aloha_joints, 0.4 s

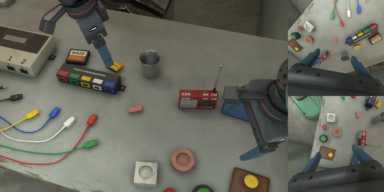R joints 102 39 -90 95 114 -88 79, 795 -109 273, -12 25 -96, 39 90 19, 99. L joints 118 58 -99 121 102 -86 55, 663 241 301, 17 -7 -98, 14 99 -4, 99. Torso joints 567. Camera 478 -260 803, 31 51 -80, 84 -55 -2
[2.054, 1.006, -1.736, 2.112, 1.784, -1.508, 0.962, 0.90, 1.786, 0.683, -1.565, 1.656, 1.986, -1.543, 1.384, 0.90, 0.567]

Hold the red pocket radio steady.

[1.957, 0.950, -1.745, 2.051, 1.598, -1.299, 0.843, 0.85, 1.680, 0.638, -1.547, 1.534, 2.083, -1.319, 1.643, 0.85, 0.567]
